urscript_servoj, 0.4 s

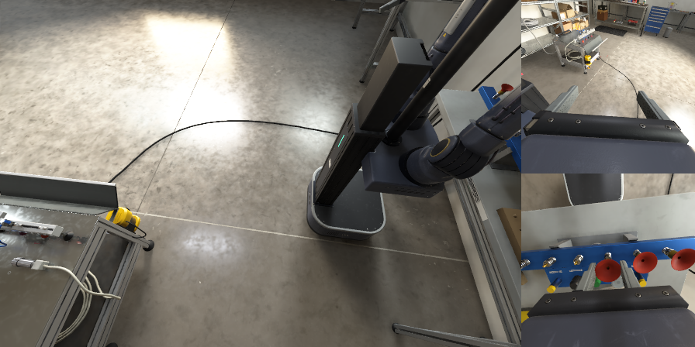R joints -63 43 -31 82 5 72 36, 405 83 144, 0 0 -100, 1 100 0, 43. L joints 113 -11 11 101 -58 89 -69, -169 476 297, -86 -32 -41, -35 94 0, 110. Torso joints 485. Base. Camera -504 -668 735, -7 49 -87, 99 14 0
servoj([-1.1046, 0.7566, -0.5324, 1.4275, 0.0855, 1.2587, 0.6320]) # right
rq_move(156) # right
servoj([1.9712, -0.1944, 0.1951, 1.7651, -1.0169, 1.5451, -1.2023]) # left
rq_move(0) # left
set_torso([0.485])
set_base([0.000, 0.000, 0.0000])

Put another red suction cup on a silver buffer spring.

servoj([-1.1045, 0.7518, -0.5335, 1.4324, 0.0837, 1.2579, 0.6300]) # right
rq_move(186) # right
